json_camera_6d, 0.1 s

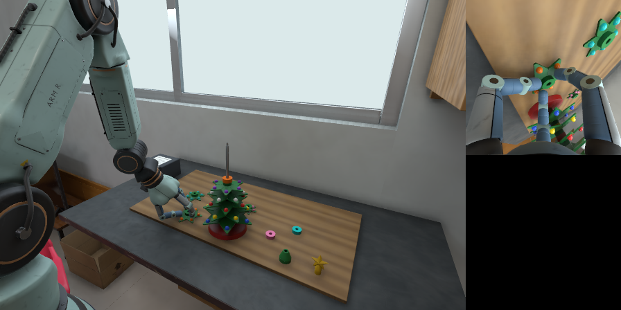R -153 181 788, 45 71 53, 75 -63 20, 29, tips 0 -12 132, 24 14 147, -24 14 147. Base. Camera 482, 0 -93 -36
{"arm": {"position": [-0.153, 0.181, 0.788], "rotation": [-0.475, -0.311, 0.823, 0.754, -0.627, 0.198], "gripper": 0.029, "thumb": [0.000, -0.012, 0.132], "index": [0.024, 0.014, 0.147], "middle": [-0.024, 0.014, 0.147]}, "base": [0.000, 0.000, 0.000]}

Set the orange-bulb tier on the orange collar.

{"arm": {"position": [-0.153, 0.182, 0.788], "rotation": [-0.475, -0.311, 0.823, 0.754, -0.626, 0.198], "gripper": 0.029, "thumb": [0.000, -0.012, 0.132], "index": [0.023, 0.013, 0.147], "middle": [-0.023, 0.013, 0.147]}, "base": [0.000, 0.000, 0.000]}
